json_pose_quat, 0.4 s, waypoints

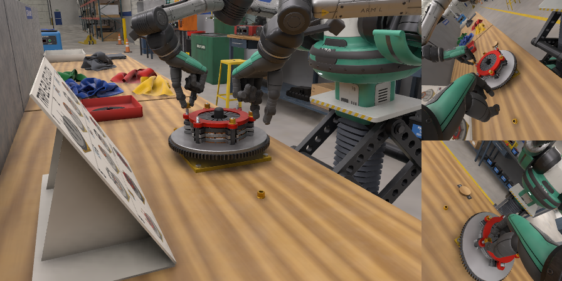R 518 -40 136, 0 1 -100, -95 -31 0, 1, tips 15 35 125, 16 58 125, 6 45 62, -10 43 56, -22 42 51. L 450 217 158, 0 -1 -100, -4 100 -1, 12, tips 15 -28 124, 15 -66 125, 6 -43 74, -10 -41 66, -22 -39 59. Base. Camera 797 820 342, -35 -88 -32, -93 37 -1
{"right": {"position": [0.518, -0.040, 0.136], "rotation": [0.005, -0.810, 0.587, 0.004], "gripper": 0.001, "thumb": [0.015, 0.035, 0.125], "index": [0.016, 0.058, 0.125], "middle": [0.006, 0.045, 0.062], "ring": [-0.010, 0.043, 0.056], "little": [-0.022, 0.042, 0.051]}, "left": {"position": [0.450, 0.217, 0.158], "rotation": [0.001, 0.022, -1.000, 0.004], "gripper": 0.012, "thumb": [0.015, -0.028, 0.124], "index": [0.015, -0.066, 0.125], "middle": [0.006, -0.043, 0.074], "ring": [-0.010, -0.041, 0.066], "little": [-0.022, -0.039, 0.059]}, "base": [0.000, 0.000, 0.000]}

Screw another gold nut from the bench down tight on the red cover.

{"right": {"gripper": 0.000, "thumb": [0.016, 0.050, 0.120], "index": [0.019, 0.043, 0.120], "middle": [0.006, 0.046, 0.062], "ring": [-0.010, 0.043, 0.055], "little": [-0.021, 0.042, 0.051]}, "left": {"position": [0.467, 0.259, 0.118], "rotation": [0.001, 0.263, -0.965, 0.006], "thumb": [0.015, -0.027, 0.124], "index": [0.015, -0.065, 0.125], "middle": [0.006, -0.044, 0.074], "ring": [-0.010, -0.040, 0.065], "little": [-0.021, -0.039, 0.059]}}
